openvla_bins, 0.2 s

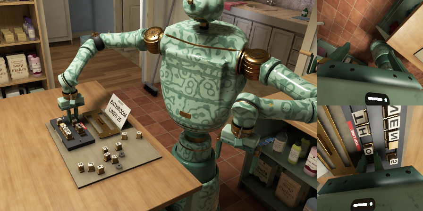R -414 66 1385, -4 87 49, -82 25 -51, 20. L 253 188 954, -4 87 49, -83 -31 47, 110. Base. Camera 799, 4 -87 -49

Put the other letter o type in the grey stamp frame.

128 128 128 128 128 128 74 128 128 128 128 128 128 255 128 128 128
